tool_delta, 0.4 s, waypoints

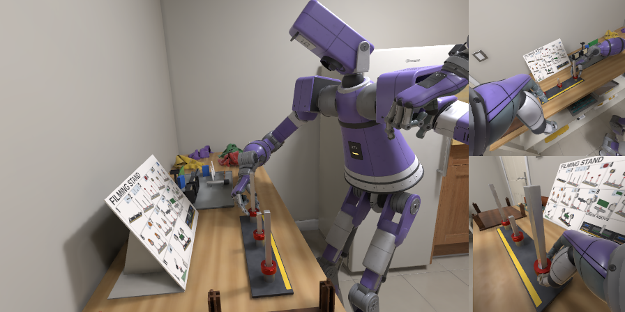R 37 432 856, 37 81 -45, -78 0 -63, 20, tips 15 22 124, 14 70 125, 7 45 63, -10 43 56. L 381 120 569, 1 97 25, 100 0 -6, 29, tips 15 -16 124, 15 -78 125, 7 -43 74, -10 -40 66. Base. Camera 1283, -2 25 97, 100 6 0

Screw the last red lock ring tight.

R502501501497500504485t505511498i501492498m500500500r500499500 L499500500t499501500i500500500m500500500r500500499 B500500500
